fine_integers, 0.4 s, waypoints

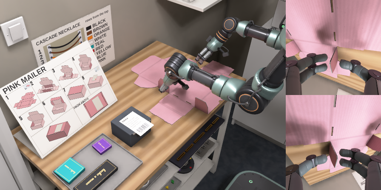R 564 -122 66, 38 38 -84, -14 93 35, 24, tips 0 -21 129, 12 20 130, -12 20 131. L 565 117 65, 37 -38 -85, 16 93 -34, 24, tips 0 21 129, 12 -20 131, -12 -20 131. Base. Camera -62 987 927, 51 -56 -65, -75 -66 -1
56409,-12239,6561,-916,26769,5276,2395,0,-2117,12930,1152,1993,13036,-1152,1982,13095,56509,11723,6522,1172,26793,-5236,2368,0,2108,12901,1151,-1969,13099,-1151,-1971,13072,0,0,0

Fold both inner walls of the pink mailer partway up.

51181,-21005,4416,-216,29144,2602,2418,0,-2197,13014,1151,1919,13017,-1152,1973,13102,51444,20636,4505,331,29183,-2525,2385,0,2066,12958,1152,-1977,13092,-1151,-1979,13065,4,-22,-2
